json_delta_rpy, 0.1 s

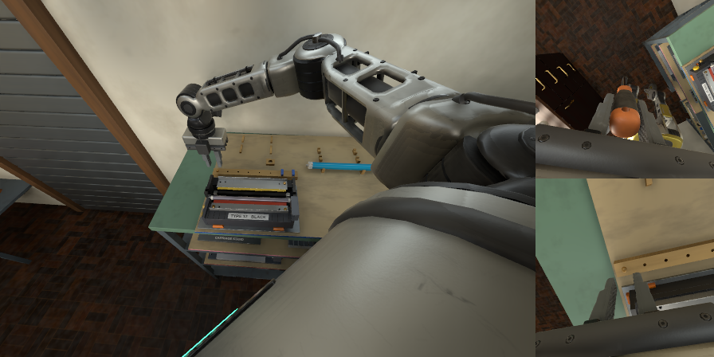R 530 -155 74, 0 0 -100, -64 -77 0, 26. L 337 250 370, 0 0 -100, 0 -100 0, 33. Base. Head -38 51. Camera 101 -46 498, 50 -38 -78, -61 -79 0

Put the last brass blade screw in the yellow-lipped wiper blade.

{"left": {"grip": 0.00}}
